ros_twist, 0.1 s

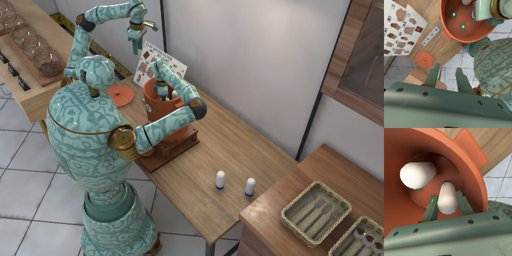R 411 -28 352, 0 0 -100, -54 -84 0, 41. L 410 157 569, -6 10 -99, -85 -52 0, 39. Base. Camera -256 -1067 1429, 44 54 -72, 77 -64 -1

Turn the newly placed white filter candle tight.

right_twist: {linear: {x: 0.000, y: 0.000, z: 0.000}, angular: {x: -0.01, y: -0.01, z: -2.21}}
right_gripper: {position: 0.035}
left_twist: {linear: {x: 0.000, y: 0.000, z: 0.000}, angular: {x: 0.00, y: 0.00, z: 0.00}}
left_gripper: {position: 0.039}
cmd_vel: {linear: {x: 0.000, y: 0.000}, angular: {z: 0.00}}
